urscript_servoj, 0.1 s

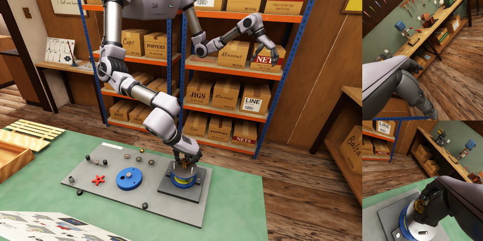R joints 7 23 79 54 -66 -59, 464 -358 106, -1 1 -100, 68 73 0, 36, tips 16 21 124, 23 71 125, 5 72 125, -12 43 56, -28 40 51. L joints 16 13 113 12 -92 5, 531 326 354, 0 0 -100, -100 0 0, 96, tips 15 12 123, 26 -105 124, 5 -106 125, -16 -106 122, -40 -102 103. Torso joints 668. Base. Camera 708 -795 612, -45 71 -55, 83 55 4
servoj([0.1165, 0.4046, 1.3822, 0.9493, -1.1479, -1.0245]) # right
rq_move(160) # right
set_thumb([0.016, 0.021, 0.124]) # right
set_index([0.023, 0.071, 0.125]) # right
set_middle([0.005, 0.072, 0.125]) # right
set_ring([-0.012, 0.043, 0.056]) # right
set_little([-0.028, 0.040, 0.051]) # right
servoj([0.2823, 0.2228, 1.9730, 0.2083, -1.5999, 0.0874]) # left
rq_move(0) # left
set_thumb([0.015, 0.012, 0.123]) # left
set_index([0.026, -0.105, 0.124]) # left
set_middle([0.005, -0.106, 0.125]) # left
set_ring([-0.016, -0.106, 0.122]) # left
set_little([-0.040, -0.102, 0.103]) # left
set_torso([0.668])
set_base([0.000, 0.000, 0.0000])

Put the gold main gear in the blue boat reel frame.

servoj([0.1100, 0.4098, 1.4048, 0.9491, -1.1573, -1.0083]) # right
rq_move(150) # right
set_thumb([0.016, 0.018, 0.124]) # right
set_index([0.023, 0.072, 0.125]) # right
set_middle([0.005, 0.073, 0.125]) # right
set_little([-0.027, 0.040, 0.051]) # right
set_base([0.000, 0.000, 0.0005])
